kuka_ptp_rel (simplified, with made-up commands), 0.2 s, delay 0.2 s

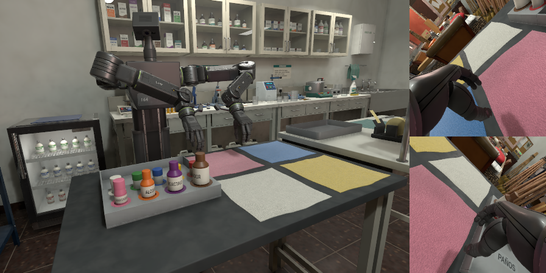R joints 98 9 -115 102 54 -71 106, 500 48 87, -1 0 -100, 100 0 -1, 47, tips 12 10 105, 20 70 105, 5 69 105, -9 34 56, -18 33 50. L joints 101 64 -122 121 44 -53 76, 499 255 87, 0 0 -100, -100 1 0, 48, tips 12 -9 104, 20 -69 105, 5 -69 105, -8 -34 56, -18 -33 50. Torso joints 719. Base. Camera 1285 -281 327, -88 41 -23, 43 90 -4

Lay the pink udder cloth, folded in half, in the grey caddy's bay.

R: PTP_REL {A1 -1.18, A2 -0.45, A3 -0.54, A4 -0.56, A5 -1.19, A6 0.20, A7 0.62}
R: GRIP(47.4)
L: PTP_REL {A1 -1.46, A2 -0.42, A3 -0.06, A4 -0.58, A5 -1.60, A6 0.61, A7 1.05}
L: GRIP(47.7)
